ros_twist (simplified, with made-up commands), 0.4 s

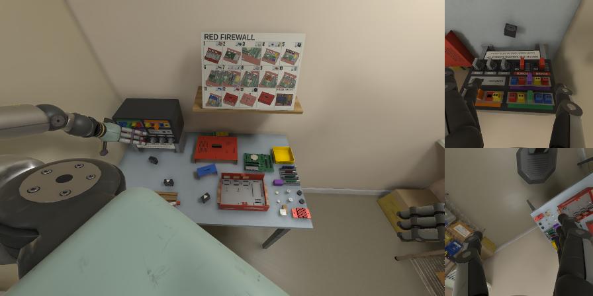R 384 -270 1329, 0 0 -100, 0 100 0, 126, tips 0 -75 145, 23 74 147, 0 74 147, -23 74 147. L 307 714 1108, 53 23 -82, -41 91 -1, 126, tips 0 75 145, 23 -102 129, 0 -73 147, -23 -100 131. Base. Camera 116 45 1655, 54 36 -76, 56 -83 0

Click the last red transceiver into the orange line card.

right_twist: {linear: {x: 0.000, y: 0.000, z: 0.000}, angular: {x: 0.00, y: 0.00, z: 0.00}}
right_gripper: {position: 0.126}
right_thumb: {thumb_x: 0.000, thumb_y: 0.000, thumb_z: 0.000}
right_index: {index_x: 0.000, index_y: 0.000, index_z: 0.000}
right_middle: {middle_x: 0.000, middle_y: 0.000, middle_z: 0.000}
right_ring: {ring_x: 0.000, ring_y: 0.000, ring_z: 0.000}
left_twist: {linear: {x: -0.028, y: -0.134, z: -0.048}, angular: {x: 0.07, y: 0.28, z: -0.76}}
left_gripper: {position: 0.109}
left_thumb: {thumb_x: 0.000, thumb_y: -0.032, thumb_z: 0.001}
left_index: {index_x: 0.000, index_y: 0.000, index_z: 0.000}
left_middle: {middle_x: 0.000, middle_y: 0.030, middle_z: 0.000}
left_ring: {ring_x: 0.000, ring_y: 0.002, ring_z: 0.002}
cmd_vel: {linear: {x: 0.000, y: 0.000}, angular: {z: 0.000}}
